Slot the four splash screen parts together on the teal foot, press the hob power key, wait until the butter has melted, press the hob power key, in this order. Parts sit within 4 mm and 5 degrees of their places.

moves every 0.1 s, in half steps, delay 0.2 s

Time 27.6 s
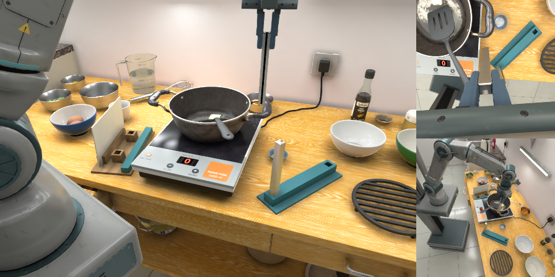C533 R530552424500600499598500479016e467475364

R588524490500538500500
R583530489500538498500
R582534489500538498500
R578542492500536498500
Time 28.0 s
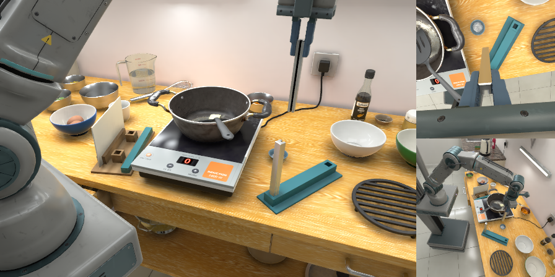C533 R549556422499600500588500452016e479485369

R574550493500536500500
R568558492500538500500
R560566492500538498500
R548578494500530498500
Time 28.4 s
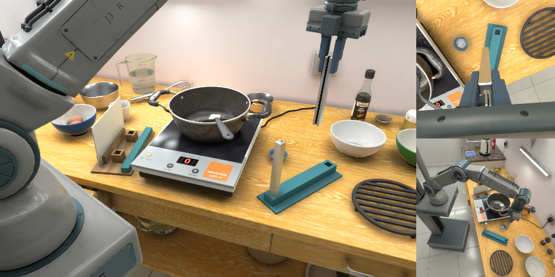C533 R565566420499600500571500430016e491498373

R536586495500522500500
R522580496500512500500
R510564498
R502542500
